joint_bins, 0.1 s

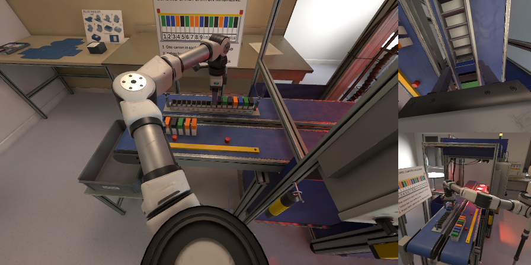R joints -37 106 93 75 74 91 -129, 842 -15 973, -1 0 -100, 100 2 -1, 62. Torso joints 605. Base. Camera 248 6 1394, 66 5 -75, 8 -100 0

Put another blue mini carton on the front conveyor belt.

128 128 128 128 128 128 128 143 128 128 128 128
